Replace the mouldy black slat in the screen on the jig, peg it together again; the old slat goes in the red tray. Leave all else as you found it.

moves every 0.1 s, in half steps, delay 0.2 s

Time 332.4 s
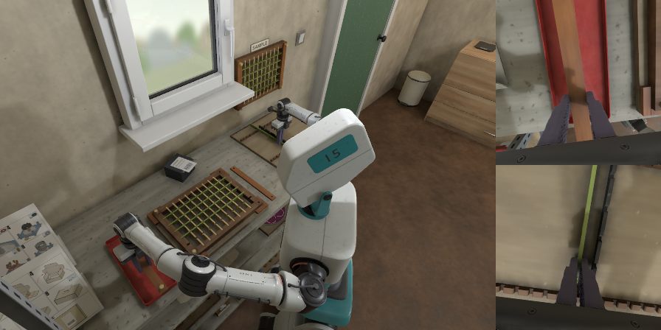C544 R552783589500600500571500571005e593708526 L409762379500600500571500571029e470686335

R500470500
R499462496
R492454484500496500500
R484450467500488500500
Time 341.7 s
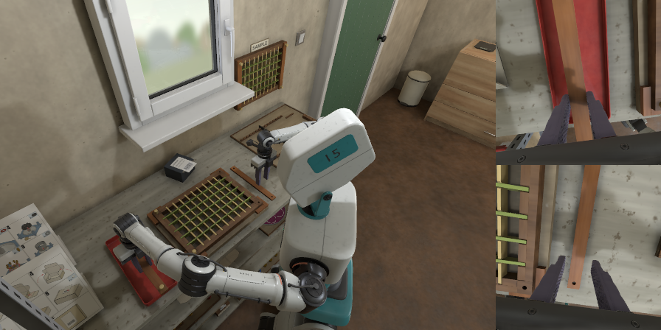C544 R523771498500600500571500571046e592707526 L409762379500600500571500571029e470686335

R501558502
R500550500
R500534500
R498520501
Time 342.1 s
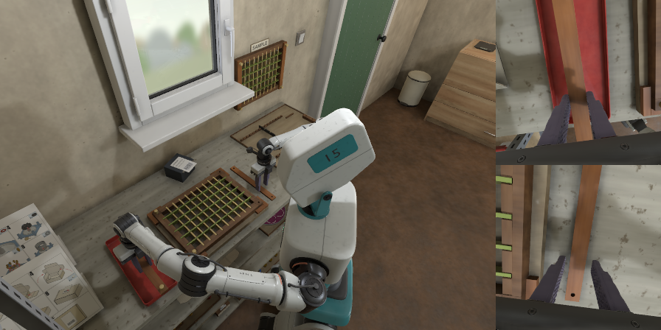C544 R523783498500600500571500570046e592707526 L409762379500600500571500571029e470686335

R500510500
hold
hold
R500498500500500500460
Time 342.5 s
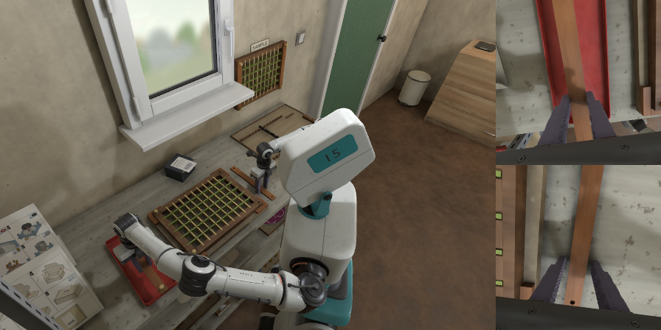C544 R523787498500600500571500570046e592708526 L409762379500600500571500571029e470686335

R500500500500500500460
R500500500500500500460
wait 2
R500500500500500500468
hold
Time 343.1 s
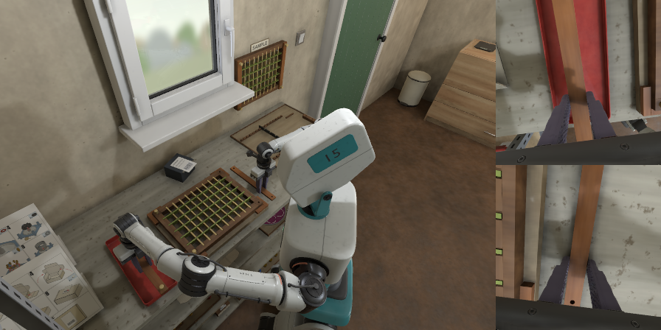C544 R523787498500600500571500570029e592708526 L409762379500600500571500571029e470686335

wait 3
R500484500
R500464500
R500440500
R497426497
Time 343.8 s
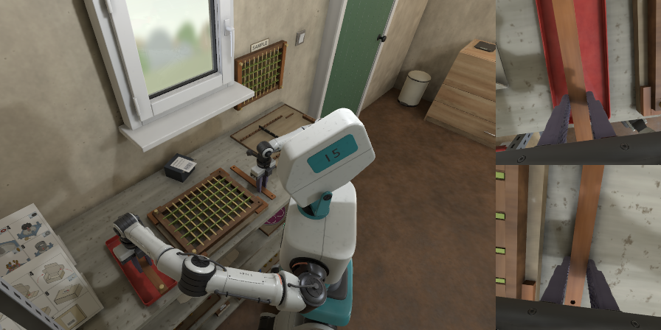C544 R523784498500600500571500570029e592708526 L409762379500600500571500571029e470686335

R484434484
R468456469
R458476457
R451490451e420516509
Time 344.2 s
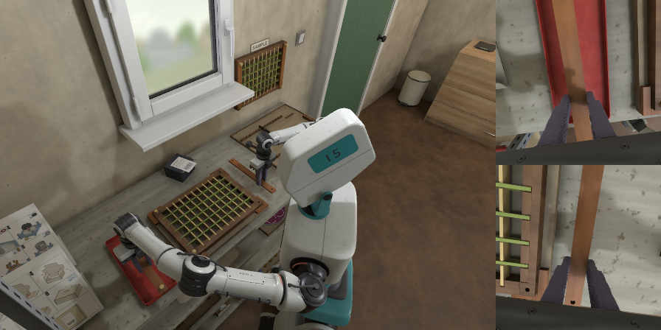C544 R521771497500600500571500570029e591707526 L409762379500600500571500571029e470686335

R454498452
R458500457
R465504468
R474506475
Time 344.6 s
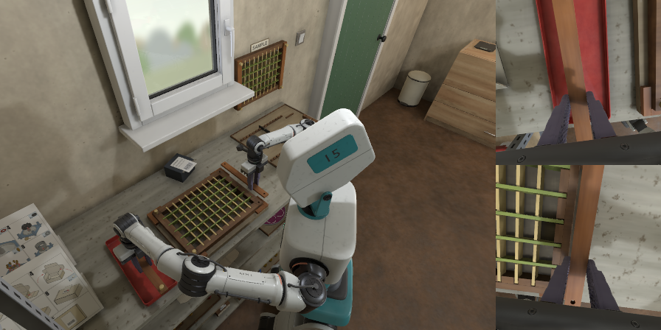C544 R511768486501600500571500570029e573711528 L409762379500600500571500571029e470686335

R483506482
R490506491501498502500
hold
hold
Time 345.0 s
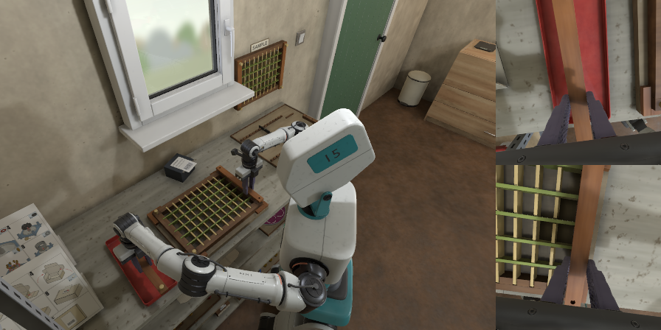C544 R505769481500600500571500570029e564714527 L409762379500600500571500571029e470686335

hold
R500504500500502500500
R500510500
R500514500
R500514500
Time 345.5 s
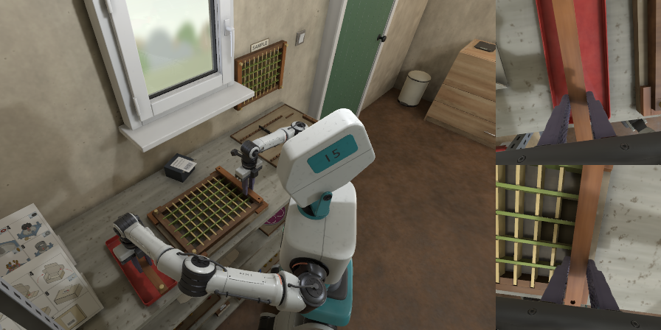C544 R505770480500600500571500570029e564714527 L409762379500600500571500571029e470686335

R500514500
R501512502
hold
R500502500
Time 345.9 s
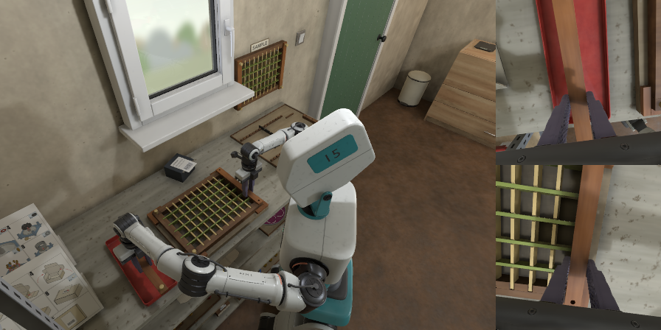C544 R505773480500600500571500570029e564715526 L409762379500600500571500571029e470686335

hold
hold
R500502500500500500517
hold
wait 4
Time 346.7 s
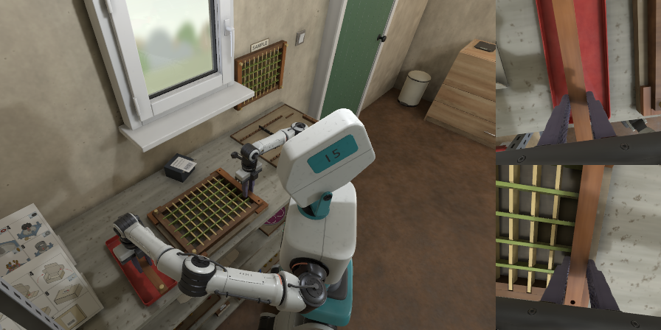C544 R505774481500600500571500570034e564715527 L409762379500600500571500571029e470686335

R502484499
R500458500
R482444496503498501488
R449448486506492504500
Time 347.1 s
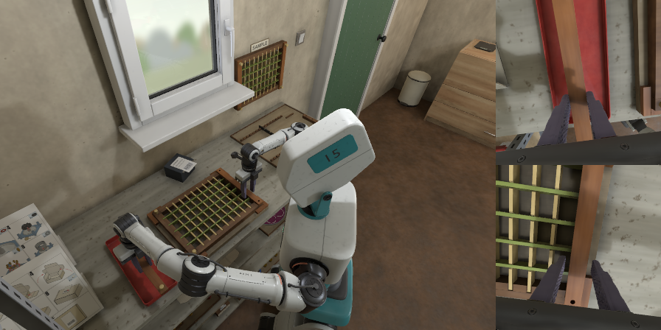C544 R505773481500600500571500570046e564715527 L409762379500600500571500571029e470686335

R419464479508484510500
R400480475510482511500
R393492472511480513500e412498465
R388496471512480515500e422494464
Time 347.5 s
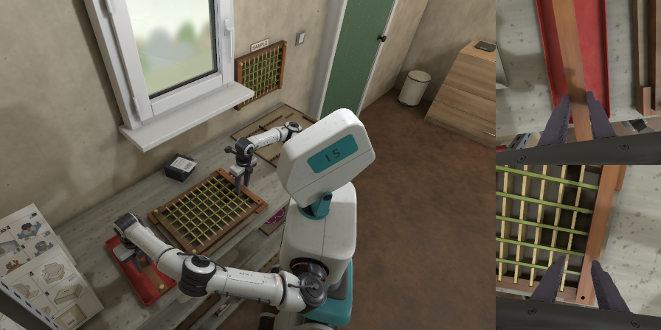C544 R495762478496600503567500575046e552713524 L409762379500600500571500571029e470686335

R388498471510480516500
R388500471510478516500
R388500471508478518500
R388498469508480518500
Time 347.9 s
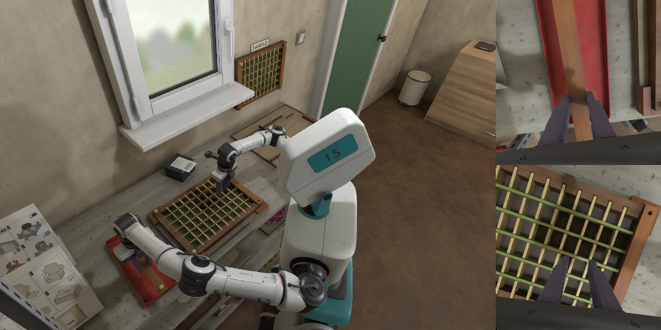C544 R474761472488599509556499583034e533712515 L409762379500600500571501571029e470686335

R388498469508480518500
R388498469507480519500
R388498469507480519500
R388498469507478519500
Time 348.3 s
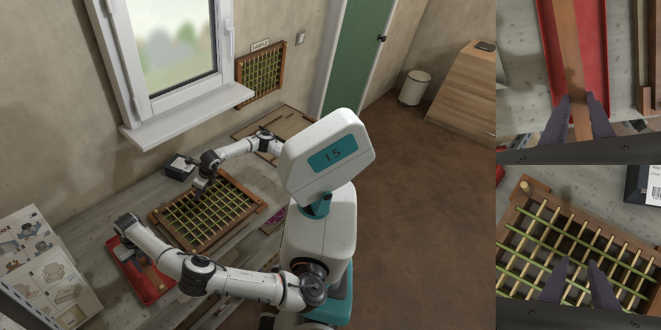C544 R446761464473596513541499591034e520712504 L409762379500600500571501571029e470686335

R388500469505478520500
R388500469503480520500
R397500470504482518500
R411504476503484516500
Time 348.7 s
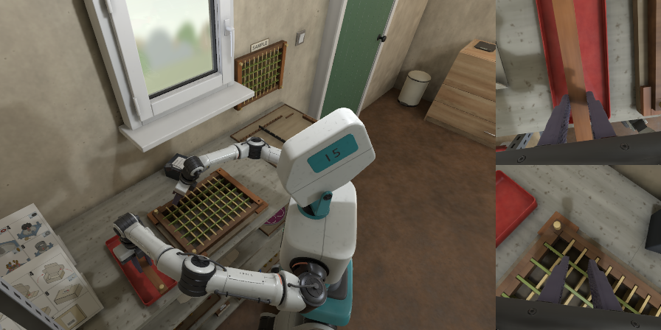C544 R422760457460591511526500597034e510711491 L409762379500600500571500571029e470686335

R433506483503486514500
R458510489501492510500
R477508495500496506500
hold
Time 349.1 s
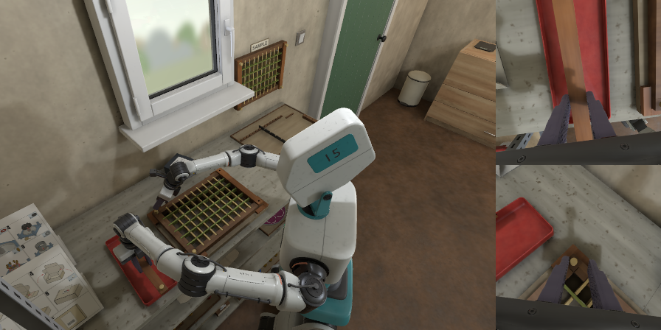C544 R403761451450586508514499599034e504712479 L409762379500600500571500571029e470686335

hold
hold
R500510500
R501522497500502500500
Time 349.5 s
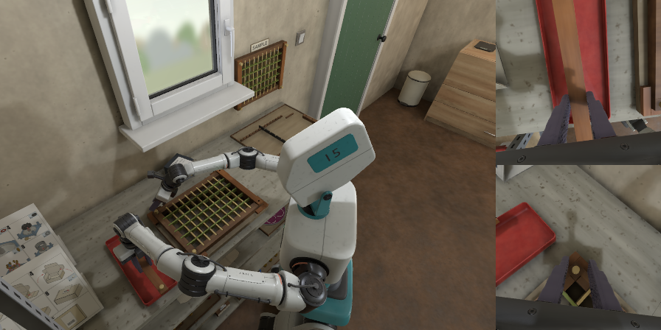C544 R400762451448585507513500599034e503712477 L409762379500600500571500571029e470686335

R502536499
R501542497
R500532500
R500520500
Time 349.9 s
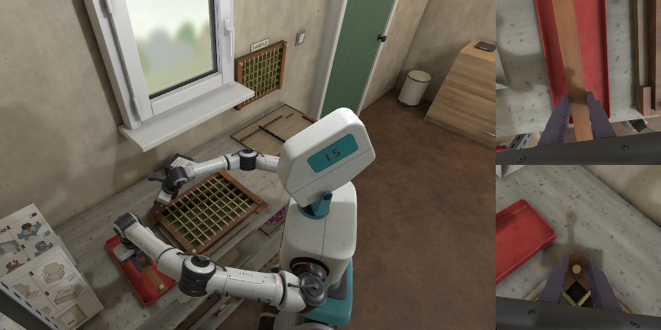C544 R400767450448585507513500599034e503715477 L409762379500600500571500571029e470686335

hold
R500502500
R500500500500500500466
hold
